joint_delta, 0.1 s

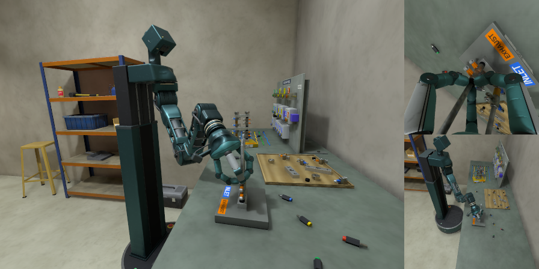R joints 42 43 99 -6 -83 -146, 550 -379 99, 50 -8 -87, -30 92 -25, 12, tips 0 -14 136, 12 7 135, -12 7 136. Torso joints 544. Base. Camera 636 -875 342, -37 91 -20, 93 37 -3

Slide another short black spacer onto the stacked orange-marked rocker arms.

R500499498500501500497t500501500i499498499m501498499 B500500500
